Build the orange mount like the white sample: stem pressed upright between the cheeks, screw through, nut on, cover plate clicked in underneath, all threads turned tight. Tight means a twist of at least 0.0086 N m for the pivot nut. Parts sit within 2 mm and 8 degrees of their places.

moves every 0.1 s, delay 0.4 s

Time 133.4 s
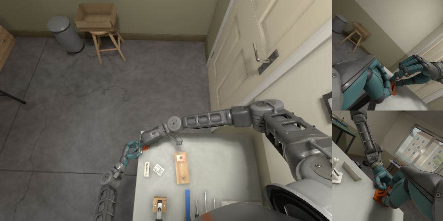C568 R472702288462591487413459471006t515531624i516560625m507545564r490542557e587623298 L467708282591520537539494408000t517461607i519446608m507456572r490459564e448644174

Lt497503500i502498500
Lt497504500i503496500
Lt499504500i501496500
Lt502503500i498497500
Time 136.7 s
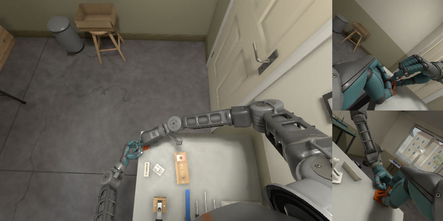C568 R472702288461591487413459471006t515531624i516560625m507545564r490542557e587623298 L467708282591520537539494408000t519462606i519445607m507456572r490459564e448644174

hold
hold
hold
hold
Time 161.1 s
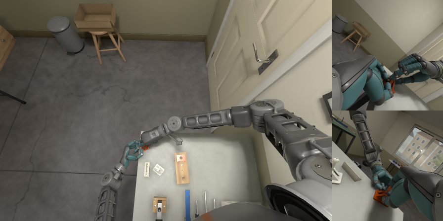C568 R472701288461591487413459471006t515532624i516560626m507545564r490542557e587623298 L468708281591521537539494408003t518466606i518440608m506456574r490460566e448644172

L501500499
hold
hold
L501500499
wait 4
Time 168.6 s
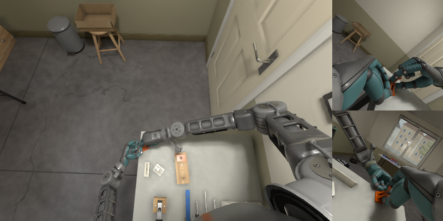C568 R472702287459591489409458493006t514531624i516560625m507545564r490542557e590623297 L467707282591520537539495408000t517462606i519447607m507455563r490457556e448644173

R500502499501498495500
R500502499502497495500
R500503499502495495500
R501503500503493496500t501507498
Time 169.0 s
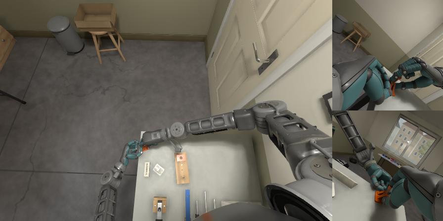C568 R472702287460591489409459494007t514531624i516560625m507545564r490542557e589622298 L468708282591520537539494408000t517462606i519447607m507455563r490457556e448644173

R501503500503492498500
R501503500503492499500
R501504500502495499500t499506499
hold
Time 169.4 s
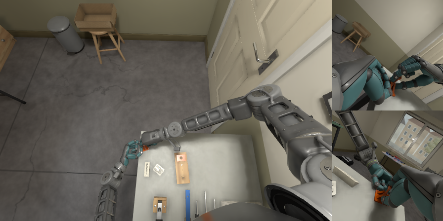C568 R472702287466594490407465489006t518532624i516560625m507545564r490542557e582614308 L468708282591520537538494408000t517462606i519447607m507455563r490457556e448644173

R501504499500499499500
hold
R501504500t498506498
hold
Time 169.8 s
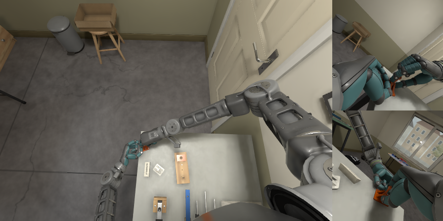C568 R472701287469594490408467478005t518532624i516560625m507545564r490542557e580612310 L468708282591520537539494408000t517462606i519447607m507455563r490457556e448644173

R501504500501497501500
R501504500502493502500
R501504500502492502500
R500504500502493503500
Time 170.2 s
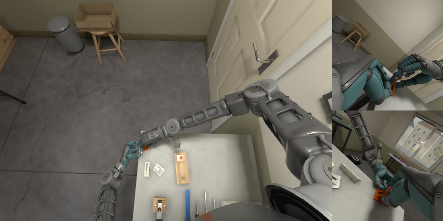C568 R472701287469595490408468478005t517532624i516560625m507545564r490542557e580612310 L468708282591520537539494408000t517462606i519447607m507455563r490457556e448644173

R500504500501494504500t498505498
R501504500500496504500
R501504500500498503500i501494499
R501504500500499501500
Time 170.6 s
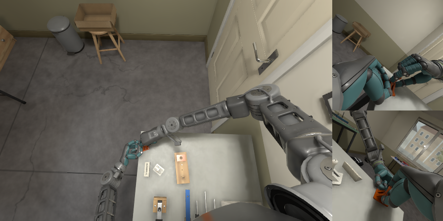C568 R472701287468594489411466470005t517533624i516560625m507545564r490542557e582615307 L468708282591520537539494408000t517462606i519447607m507455563r490457556e448644173

hold
hold
R501504499498504501500
R501504499497507503500
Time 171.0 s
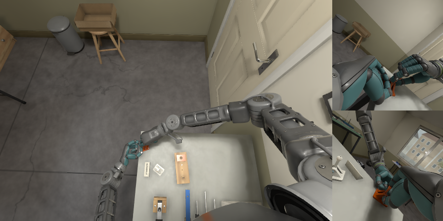C568 R472702288463592488415461464005t515533623i516560625m507545564r490542557e584620302 L468708282591520537539494408000t517462606i519447607m507455563r490457556e448644173

R501504498496507504500
R501504499497506504500
R501504498497506504500
R501504498497508503500t503506499
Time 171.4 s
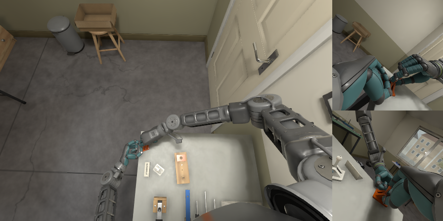C568 R472702288461591487415459468005t514533623i516560625m507545564r490542557e586622300 L468708282591520537538494408000t517462606i519447607m507455563r490457556e448644173

R501504498497509501500
R501504498496509500500
R500503498496509499500
R500503497497509498500t505507499
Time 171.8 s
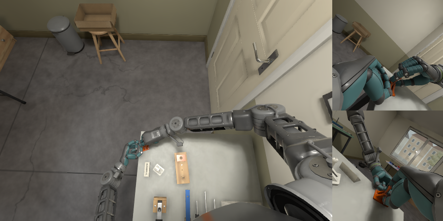C568 R472702287456589487415454476005t513532623i516560625m507545564r490542557e589626294 L468707282591520537539494408000t517462606i519447607m507455563r490457556e448644173

R499503498497507496500
R499502498497505495500
R499502498498503495500 L501500500
R500502498499501495500
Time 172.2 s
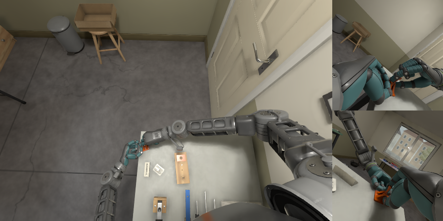C568 R473702287454588488412453489006t512531623i516560625m507545564r490542557e592627291 L468707282591520537538494408000t517462606i519447607m507455563r490457556e448644173

R499502498500499494500
R500502499501497494500t505508498
R500502499501495495500
R501503499502494496500
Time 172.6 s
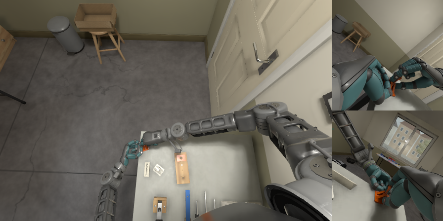C568 R472702287459591489409458498007t513531624i516560625m507545564r490542557e590623297 L468708282591520537539494408000t517462606i519447607m507455563r490457556e448644173

R501503499503492497500t503507498
R501503499502493498500
R501504499501496499500t502506499
Rt501505499
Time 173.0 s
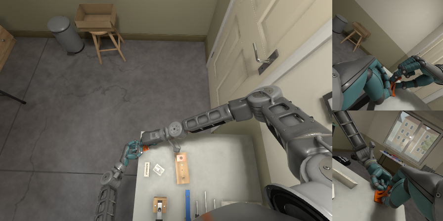C568 R472702287466593489406465494006t515532624i516560625m507545564r490542557e583615307 L468708282591520537539494408000t517462606i519447607m507455563r490457556e448644173

hold
R501500500500500500500
Lt502494498i501507496
R500501500
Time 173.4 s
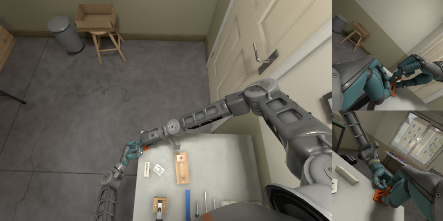C568 R472701287469594489407467485005t517533624i516560626m507545564r490542557e580612310 L468708282591520537539494408000t517462606i519447607m507455563r490457556e448644173

hold
hold
Lt501496498i501504497
R500502499 L500500500t500499499i500501499
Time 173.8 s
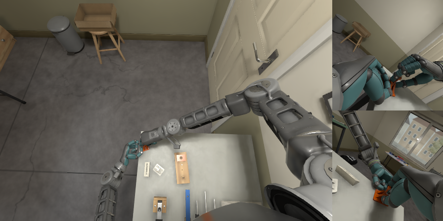C568 R472701288469594489407467485005t517533624i516560625m507545564r490542557e580611311 L468707282591520537538494408000t517463606i519447607m507455563r490457556e448644173

Rt500506498i501494498 Lt500502500i500498500
Lt500504500i500496500
Li499496500
Lt500501500i499496500m500501503r500501502
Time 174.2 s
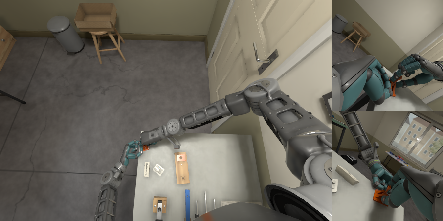C568 R472701288469594489407468485005t517533624i516560625m507545564r490542557e580611311 L468708282591520537539494408000t518463606i519447608m507455563r490457556e448644173

Lm500501507r500501505
Lm500502507r500501505
Lm499500506r500501506
Lm499500505r500501505
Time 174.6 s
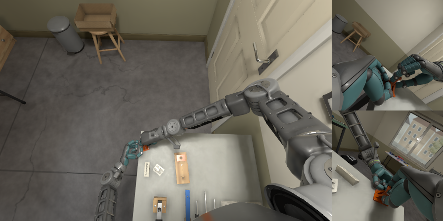C568 R472701287469594489407467485004t516533623i516559625m507545564r490542557e580612310 L468707282591520537539495408002t518466606i519444607m507455563r490457556e448644173

Lm500500502r500501504
Lm500500502
R500502500
Rt500495500i500499500
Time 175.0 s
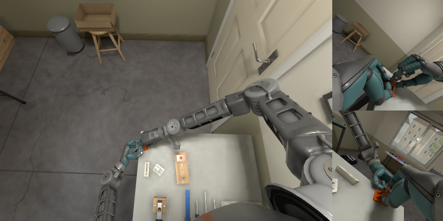C568 R472701287469594489407467485004t516533623i516559625m507545564r490542557e580612310 L468707282591520537539494408002t517465606i518441608m507457570r490459562e448644173

Ri500499500
Rt500494501i500499500
Rt499493501i500499500
hold
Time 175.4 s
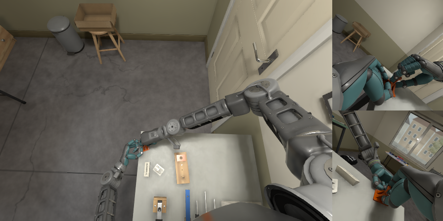C568 R472701287469594489407467485004t516533623i516560625m507545564r490542557e580612310 L468708282591521537539494408002t517465606i518441608m506457573r490460566e448644173

Rt499497500
Ri500499500
Rt500501499i500500499
Ri500500499
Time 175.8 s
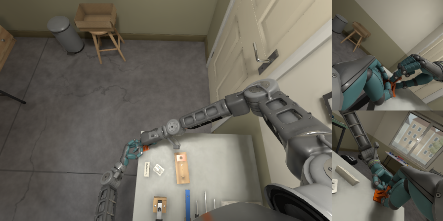C568 R472701287469594489407467485011t516526624i516560625m507545564r490542557e580612310 L468708282591521537539494408002t517465606i518441608m506457574r490460566e448644173

Ri500499500
Ri500499500
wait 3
L501501499
hold
L501501499
hold
hold
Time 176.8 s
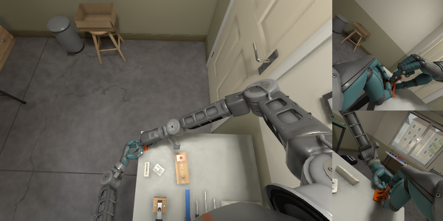C568 R472701287469594489407467485013t515525623i516560625m507545564r490542557e580612310 L468708282591521537539494408002t517465606i518441608m506457574r490460566e448644173

Lt500496500i501505500
hold
Ri500499500 Lt500496500i500505500
Ri500499500 Lt500503500i500505500m500500501
Ri500499500 Lt500501499i500501499m500499500
Ri500499500 Lt501497498i501503498m500500497r500500497
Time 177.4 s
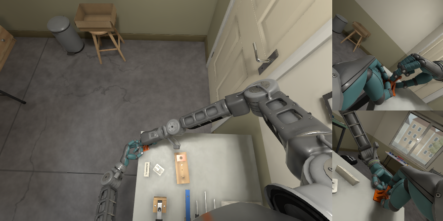C568 R472701287469594489407467485013t515525623i516560625m507545564r490542557e580612310 L468708282591521537539494408000t517464606i519443608m506457574r490460566e448644173

Ri500499500
Ri500499500 Lm500500497r500500497
Ri500499500 Lm500500497r500500497
Ri500500499 Lm500500497
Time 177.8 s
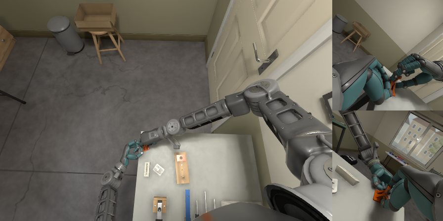C568 R472701287469594489407467485013t515525623i516560625m507545564r490542557e580612310 L468708282591521537539494408000t517463606i519447607m506456573r490460566e448644173

Ri500500499 Lm500500497r500500497
Ri500500501 Lm500500497r500499497
Ri500500501
Ri500499500 Lm500499498r500499499
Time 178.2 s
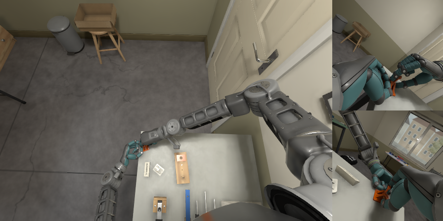C568 R472701287469594489407467485013t515525623i516560625m507545564r490542557e580612310 L468708282591521537539494408000t518463606i520447607m506456569r490460561e448644173

hold
hold
hold
L501500500
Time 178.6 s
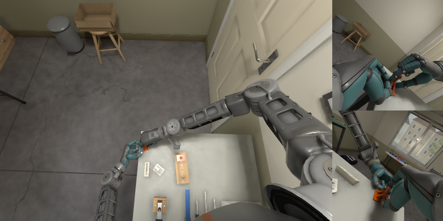C568 R472701287469594489407467485013t515525623i516561625m507545564r490542557e580612310 L468708282591521537539494408000t518463606i520447607m506456566r490459558e448644173

hold
L501499500
hold
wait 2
Lt501494498i501506497r500499499
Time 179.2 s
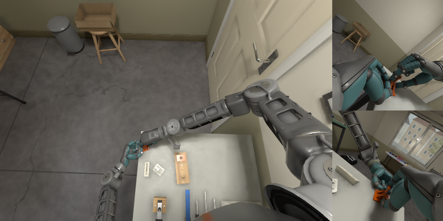C568 R472701287469594489407467485013t515525623i516560625m507545564r490542557e580612310 L468708282591521537539494408000t518463606i519447607m506455565r490458558e448644173

Lt501491496i501508495m500500499
Li501509495r500499499
Lt501490495i502509494m500500499r500499499
Lm500500499
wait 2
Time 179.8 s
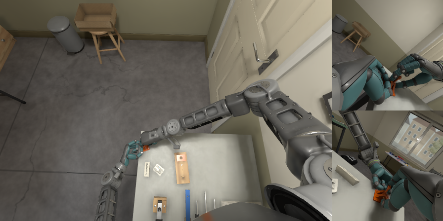C568 R472701287469594489407467485013t515525623i516560625m507545564r490542557e580612310 L468708282591520537538494408000t518462606i519447608m506455564r490458557e448644173

R500499500
R499496501
R498494502 L500500501
R496491502
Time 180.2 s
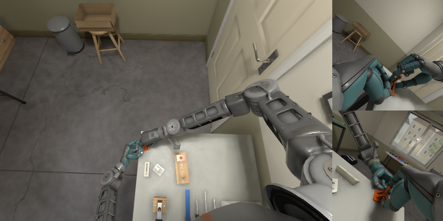C568 R472701287469594489407467485013t515525623i516560625m507545564r490542557e580612310 L468708282591520537539494408000t517462606i519447608m506455563r490457556e448644173

R497483501t499498501
R499476500500501500500
R502478501499507501500
R504485500497513502500t500498500
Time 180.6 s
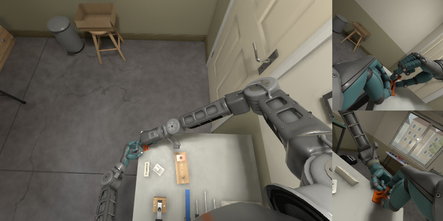C568 R472700288469594489407467485013t515525623i516560625m507545564r490542557e579610311 L468708282591520537539494408000t517462606i519447608m506455563r490457556e448644173

R504493498496516503500
R504497499496517503500t500499500e518514488
R503498500497518503500
R504498500497518503500
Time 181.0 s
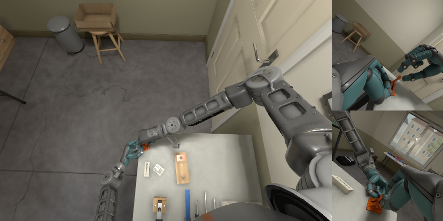C568 R471692288468594490406467489015t515523624i516560625m507545564r490542557e579603316 L468708282591520537539495408000t517462606i519447608m506455563r490457556e448644173

R504498500497518503500
R504498500497518503500
R504499500496518504500
R504499500496518504500
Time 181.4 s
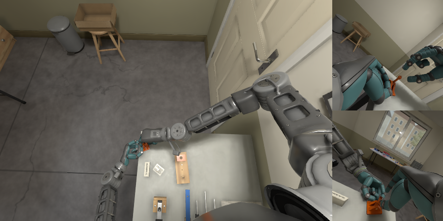C568 R473690288462592494408463514016t515521624i516560625m507545564r490542557e585607312 L468708282591521537539494408000t517462606i519447608m506455563r490457556e448644173

R504501500497518503500
R503503499497518503500
R502506499497518503500
R502508500497518503500
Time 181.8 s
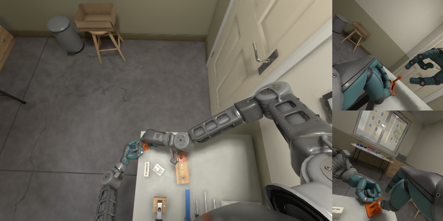C568 R475689288457590500417460540016t515521624i516560625m507545564r490542557e590613307 L468708282591521537538494408000t518462606i519447608m506455563r490457556e448644173

R502509500497518503500
R503509500496518503500
R503509499496518503500
R502509500497517503500
